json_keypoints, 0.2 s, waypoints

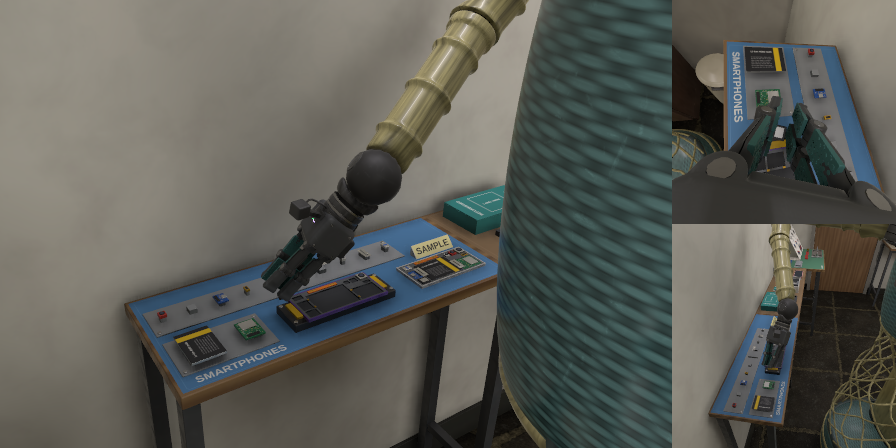R 601 -83 82, 42 50 -76, 77 -64 0, 17. Camera -2 550 636, 54 -70 -46, -78 -62 2
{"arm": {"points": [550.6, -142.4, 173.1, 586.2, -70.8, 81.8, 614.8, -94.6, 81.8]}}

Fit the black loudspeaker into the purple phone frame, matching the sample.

{"arm": {"points": [542.3, -159.3, 171.5, 568.1, -84.9, 79.5, 596.1, -101.6, 79.6]}}
